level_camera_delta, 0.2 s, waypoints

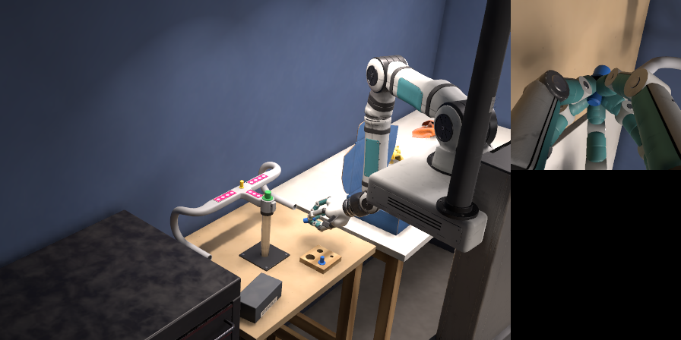R 242 1168 1831, -65 60 47, 17 -48 86, 8, tips 0 -12 147, 12 -4 145, 7 9 146, -7 10 146, -12 -4 146. Base. Camera 1251, 2 47 88, 100 -4 0

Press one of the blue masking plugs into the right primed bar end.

R499498510491512512492t500513492i484506489m491485489r509484489l516505490
